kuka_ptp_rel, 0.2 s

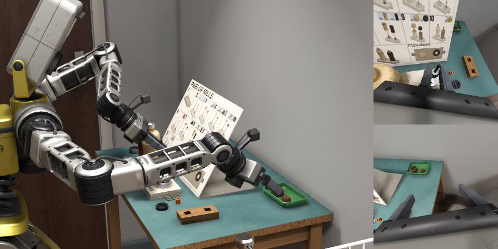R joints 79 79 -73 86 -77 50 -21, 556 -435 152, 69 29 -66, 39 -92 0, 110. L joints 111 10 -103 121 -125 76 103, 410 -66 146, 70 -24 -67, -32 -95 0, 17. Torso joints 316. Base. Camera -79 -1690 773, 32 90 -31, 94 -34 -2

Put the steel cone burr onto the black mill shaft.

L: PTP_REL {A1 -3.91, A2 -1.43, A3 -4.13, A4 -0.09, A5 -6.11, A6 -0.27, A7 3.35}
L: GRIP(8.8)
